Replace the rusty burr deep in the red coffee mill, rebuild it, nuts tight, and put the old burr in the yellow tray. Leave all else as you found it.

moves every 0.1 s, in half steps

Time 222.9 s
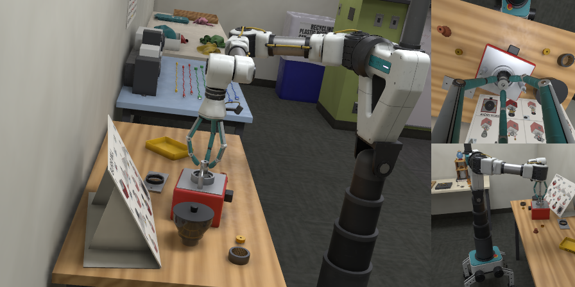C519 R515644632500600500491500400033t500477699i520511699m480512699e534565721

R502498498500336500500
R502498498500336500500e498482498
R502496498502336500500
R502496498500336500500
R504498498500338500500
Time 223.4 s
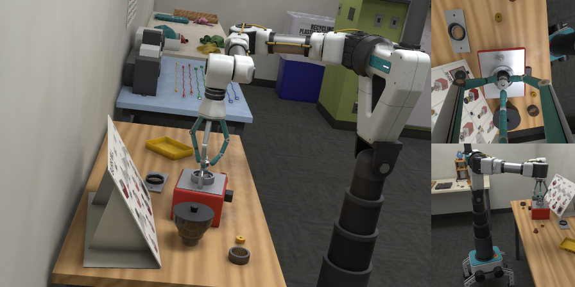C519 R514644632500600500585500447033t500477699i520511699m480512699e534562721

R502498500500338500500
R502498500500336500500e500490504
R502498500500336500500
R504498498500336500500
R504498498500336500500e500488502
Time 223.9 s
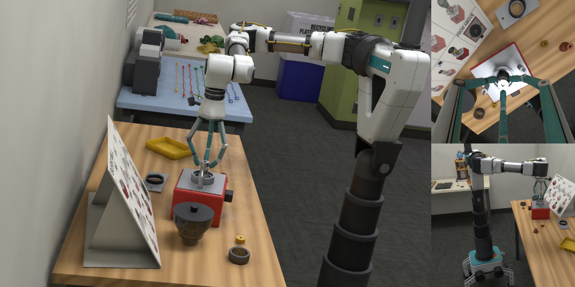C519 R514644632500600500586500551033t500477699i520511699m480512699e534560721

R504498498500344500500
R502496498500386500500
R502498498500434500500
R502498500500472500500
R502498500
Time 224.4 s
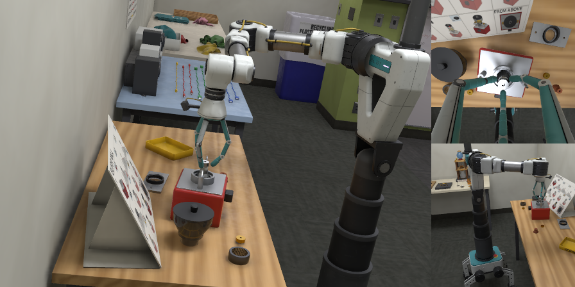C519 R514644632500600500541499591033t500477699i520511699m480512699e534559720

hold
hold
Rt500502500i498499500m502499500
Rt500505500i496498500m504498500
Ri496498500
Rt500505500i496498500m504498500
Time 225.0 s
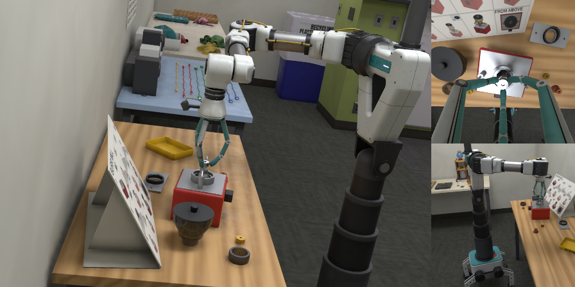C519 R514644632500600500540500592025t500481699i516509699m484510699e534559721

Rt500500501i496498500m503498500
Rt500499500i496498500m503498500
Rt500502500i499500500m500499500
Rt500509497i492495497m507496497
Rt500515495i484491493m515491494
Rt500518494i478488491m521488492
R504498498500508500500t500514495i482490493m517490493
R504496498500548502500t500511497i486492495m514492495
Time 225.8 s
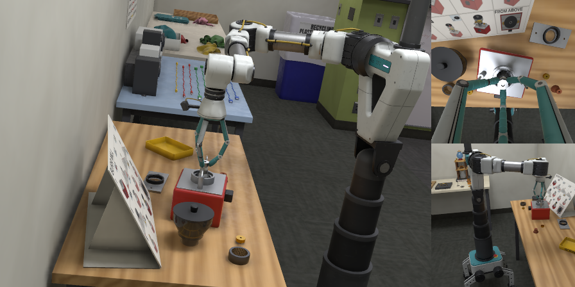C519 R514644632500600500541500591019t500484699i514507699m486508699e534559720

R504496498500596502500i486493495e500502502
R504496500500636502500i485494495
R502498500500656500500i484494494
R502498500500662500500m513491495
R502498498500664500500t500513496i482493494m515490494e502510504
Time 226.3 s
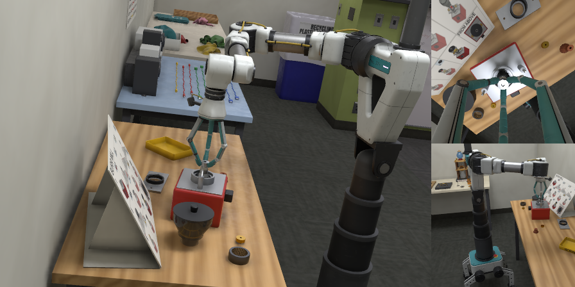C519 R514644632500600500594500533020t500484699i514507699m486509699e534560721

R504496498500666500500t500514495i480492493m517488493
R504496498500666500500t500516494i478491491m520487491
R504496498500666500500
R504496498500664500500m520487492e502512504
R504496498500664500500t500515495
